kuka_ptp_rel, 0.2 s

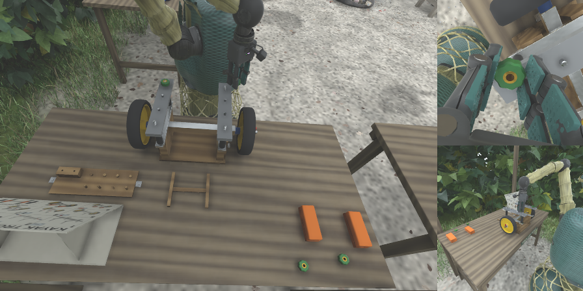R joints 168 29 38 123 -32 -69 -150, 506 -114 291, 1 1 -100, 35 -94 -1, 30. Torso joints 443. Base. Camera 1063 -436 768, -51 26 -82, 35 93 8

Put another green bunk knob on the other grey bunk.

PTP_REL {A1 -0.04, A2 5.09, A3 2.51, A4 1.05, A5 -2.86, A6 -4.13, A7 2.18}
GRIP(18.3)
